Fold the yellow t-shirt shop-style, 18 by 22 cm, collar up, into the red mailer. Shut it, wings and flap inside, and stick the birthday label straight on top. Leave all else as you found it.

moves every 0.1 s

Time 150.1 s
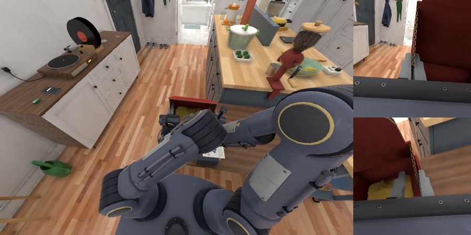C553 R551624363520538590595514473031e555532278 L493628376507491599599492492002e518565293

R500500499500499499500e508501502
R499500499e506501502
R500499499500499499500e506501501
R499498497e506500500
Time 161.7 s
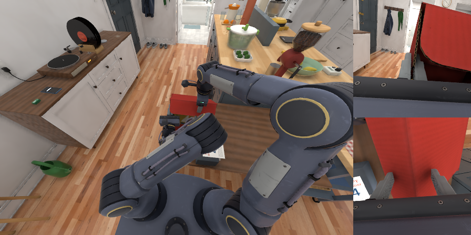C553 R532616364503598521514479597071e556533282 L493628376505482598599492493004e521570295

R499502502502500500497
hold
R499501501502501500497
hold
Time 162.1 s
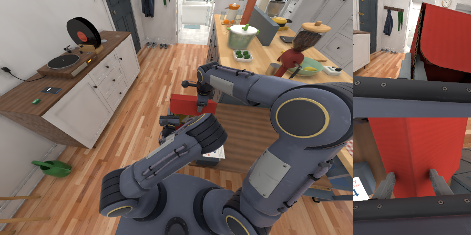C553 R532616364503597522514478596065e556533282 L493628376505482598599492493004e521571295

R498500500501500500497
hold
R498500500501500500497
R498500500501500500495 L502498498501502499505
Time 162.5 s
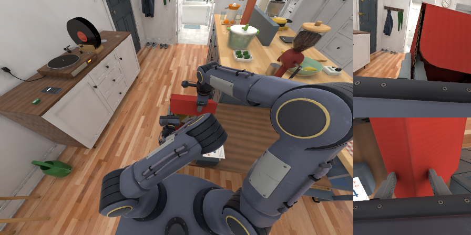C553 R532616365503597523514477596059e556533282 L493628376505482598599492493004e521571295

L502499499
R498502500501500500500
R498502500502500500500 L501500498
R497502500503499499500 L500500498
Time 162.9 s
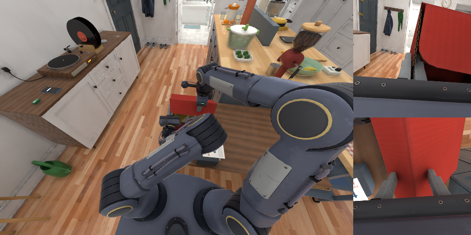C553 R532616365503597525514475596059e556533281 L492628376505482598599492493003e521571295

R497502501504499499500 L500501498
R497503501504499500495 L500501498
R497502501504499500497
R498502501504499499500 L500500498
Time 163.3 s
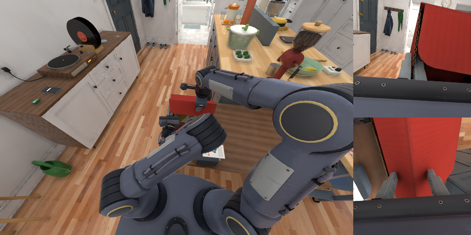C553 R531617365503595530512470595055e556533280 L492629376505482598599492493003e522572296

R498502501504499499497 L500501498
R497502501503499500495 L500501499501502499505
R498502501504499500500 L500501499
R498502501504499499500e495499497 L500501498
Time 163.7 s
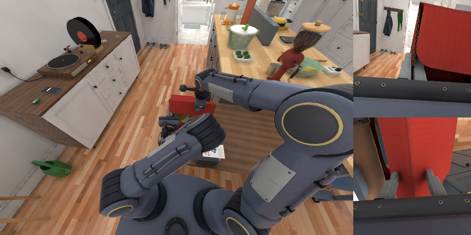C553 R530618365503594534510465593051e556532279 L491630376506481598599493493003e522574297

R498502501504499499496 L499501498
R497502501504499499497 L499501498
R497502501503499500500 L499500499
R497502501503498500500 L500500499
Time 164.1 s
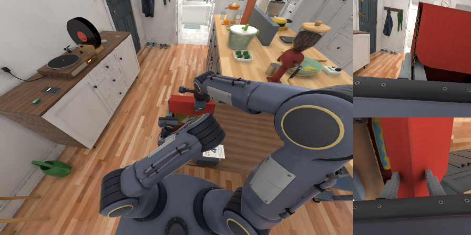C553 R529618366503592538509461592048e554532277 L491631376506481598599493493003e522575298

R498502501503499500500 L500500499
L500500498500502499505
R499501501502499500500
hold
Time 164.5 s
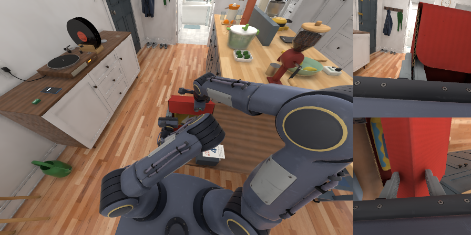C553 R529618366503591541508459591048e555531277 L491631376506481598599493493003e522575298

hold
R500501500500500500500
hold
hold
L501499498500501499523
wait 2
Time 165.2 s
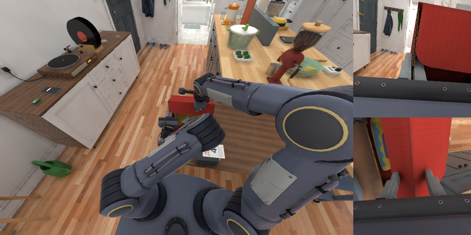C553 R529618366503591541508459591049e555531277 L491631376505482598599493493002e522575298

hold
hold
hold
R499500500
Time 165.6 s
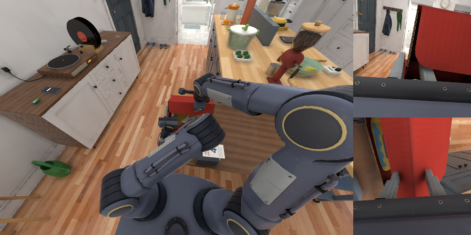C553 R529619366503591541508459591049e554531277 L491631376507481598599492492026e522575298

L499500498
L499501497
L499501495
L499501493
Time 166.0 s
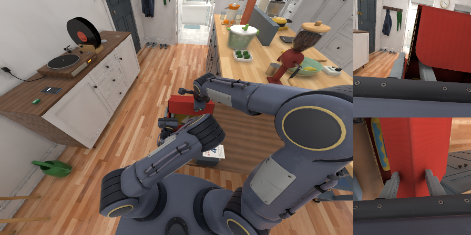C553 R529619366503591541508459591049e554531277 L491632374507482598599492492026e522575298

L499502491
L499502489
L498502488
L498502488
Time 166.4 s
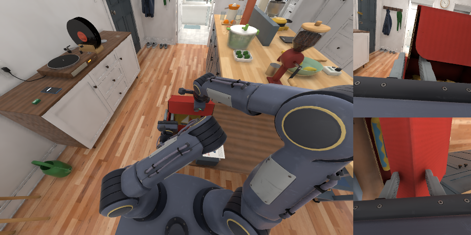C553 R529619366503591541508459591049e554531277 L490633370507482598599492492026e523576297

L498502487499500500500
L497502485498500500500
L497502485497500500500
L496502487497501501500
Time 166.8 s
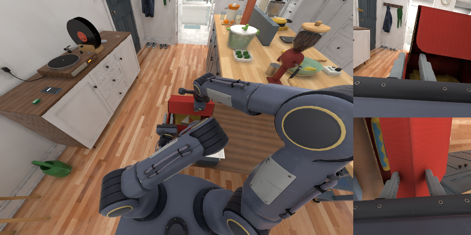C553 R529619366503591541508459591049e554531277 L489634364507485599599492492026e524576295

L492500491497501502500
L488499494497502503500
L481498496497503504500
L475498497497503504500
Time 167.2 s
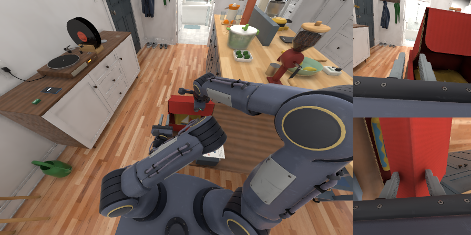C553 R529619366503591541508459591049e554531277 L483634362511490599599496489026e524577297

L473497499497503504500e496512519
L474496500495503504500e495509517
L478495501492502503500
L480495502489500502497
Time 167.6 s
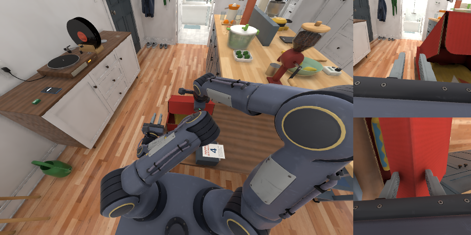C553 R529619366503591541508459591049e554531277 L473632362515501599599500485026e521579304

L481493504486500502500
L482492506485500502495
L485491506485500502500
L488491506485500503500e483460475
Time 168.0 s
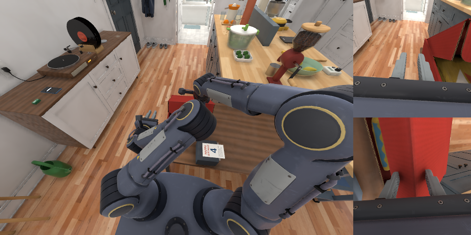C553 R529619366503591541508459591049e554531277 L466629365514522596599500485021e513564301

L492492506485500503500e485464469
L497494506485500502496e485467467
L499494506485500502500e483470467
L500495505485500502497
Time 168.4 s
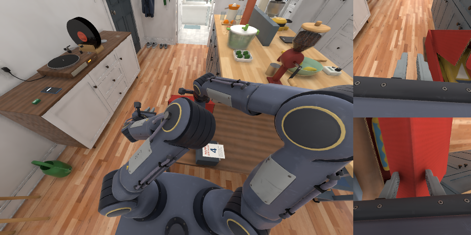C553 R529619366503591541508459591049e554531277 L464626368514544589599500485014e506549288

L501495505485500503500
L501495506485500503497
L501495506486500502500
L501496507485500502500e458475488
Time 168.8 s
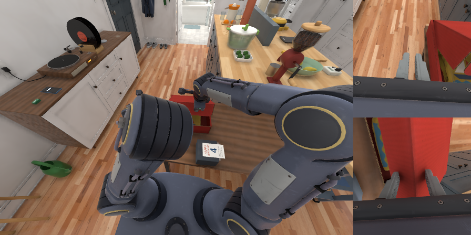C553 R529619366503591541508459591049e555531277 L465624371512562577599499485011e493537278

L502496507486500502500e460480493
R500500500 L501494509487500503497e480491500
L502494509487500503500
L502496508486500503500
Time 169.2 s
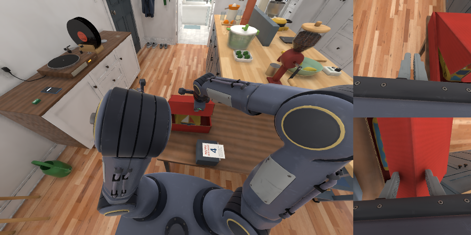C553 R529619366503591541508459591049e555532277 L466622375510576564599500484005e486534277

L502497507485499502500
L503498507486499502497
L503498507488500502500
L502498506490500501500
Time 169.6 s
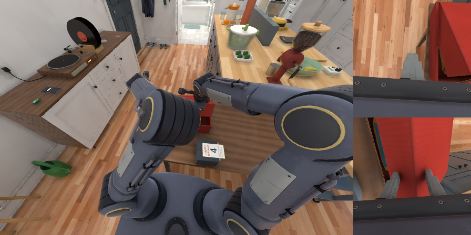C553 R529619366503591541508459591049e554532277 L467621379507588547599501485000e497542285

L502498504493500501500
L502499502495500501500
hold
hold
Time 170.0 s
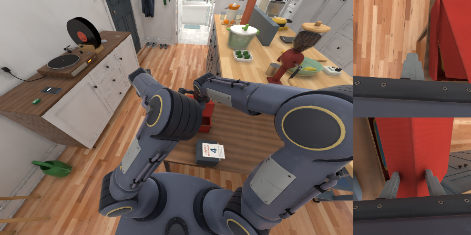C553 R529619366503591541508459591049e554532277 L467621380506591542599501485000e499544289

hold
hold
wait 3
L501499501
L503499505502501499500
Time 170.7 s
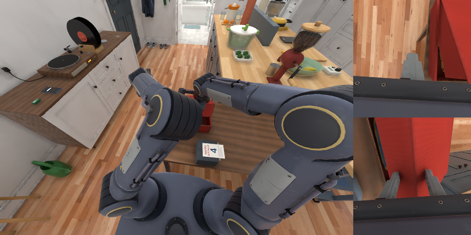C553 R529619366503591541508459591049e554532277 L468621380506590542599500485000e499544289

L507500511504502498500
L510499517506502497500
L514498523509503496500
L517497528511503494500
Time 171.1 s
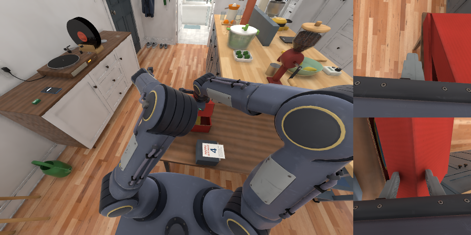C553 R529619366503591541508459591049e554532277 L473621389512585551598497481000e497544292

L519495532513502493500
L520493536514501493500
L520491537515500493500
L517489539516498492500
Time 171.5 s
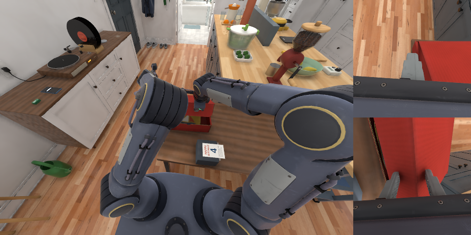C553 R529619366503591541508459591048e554531277 L481618405521571567597491479000e493544297

L514488539517494491500e484500516
L509488537515491491500e482500516
L505488535513488490500e481500516
L499491530510486490500e480501516
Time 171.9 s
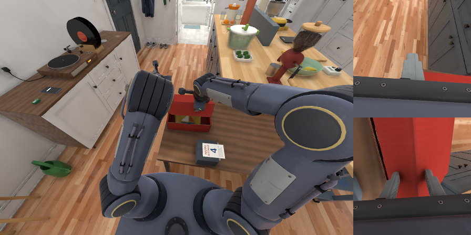C553 R529619366503591541508459591048e555531277 L485614421519553583598481490000e486544304

L494495526506483490500e479501516
L491500519502482490500e479502515
L491506513497482489500
L491514506491483490500e476503516
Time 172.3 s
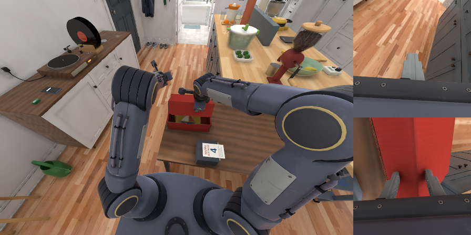C553 R529619366503591541508459591048e555531277 L481615429504552585593466516000e476544310

L492518500487486492500e473504516
L495520494483493496500e469505515
L494516492482500500500e466506515
L495510490482506502500e466506513
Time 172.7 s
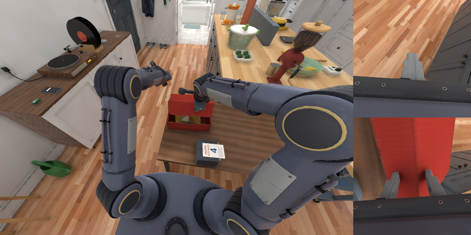C553 R529619366503591541508459591048e555531277 L478623427500571570590469531000e464546316

L497505488482509502500
L499499487484512500500
L501493486486514498500
L502489484487515496500
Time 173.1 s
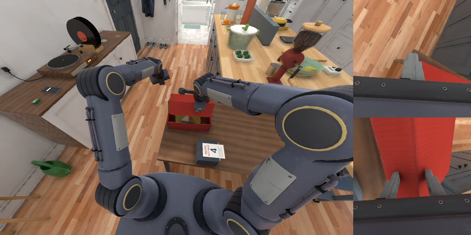C553 R529619366503591541508459591048e555531276 L478622421512585551594475521000e450548319

L503485484490516495500
L503482485492516494500
L503481487494515494500
L502482488496513495500
